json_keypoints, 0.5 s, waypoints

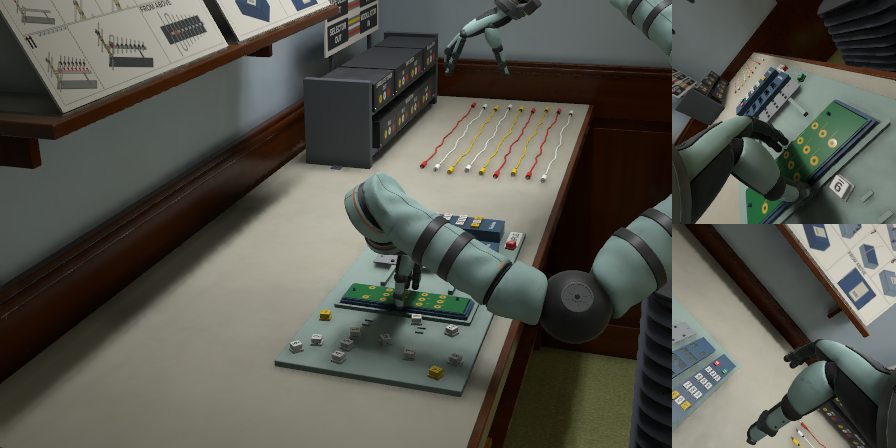R 517 -135 1095, 0 0 -100, 100 0 0, 81, tips 13 -10 103, 18 89 104, 3 90 105. L 555 247 834, 0 -2 -100, 5 100 -2, 54, tips 12 -6 104, 18 -73 105, 3 -73 105. Base. Camera 284 1442 1429, 28 -89 -37, -96 -30 -2
{"right": {"points": [517.4, -134.9, 1214.7, 466.7, -134.9, 1094.9, 567.3, -135.0, 1094.6], "thumb": [12.6, -10.3, 103.3], "index": [17.8, 89.0, 104.3], "middle": [3.4, 89.6, 105.3]}, "left": {"points": [555.5, 249.3, 954.0, 556.6, 284.2, 833.3, 553.2, 210.0, 834.7], "thumb": [12.4, -6.0, 104.4], "index": [17.8, -72.8, 105.5], "middle": [3.1, -73.0, 105.5]}, "base": [0.0, 0.0, 0.000]}

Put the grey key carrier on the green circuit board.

{"right": {"points": [517.2, -133.8, 1214.9, 466.6, -134.6, 1095.0, 567.2, -134.6, 1094.8]}, "left": {"points": [553.9, 219.2, 983.6, 555.1, 255.1, 863.0, 551.6, 179.0, 864.4], "thumb": [12.5, -5.4, 104.4], "index": [17.7, -73.3, 105.4], "middle": [3.2, -73.5, 105.5]}, "base": [0.0, -0.2, 0.000]}
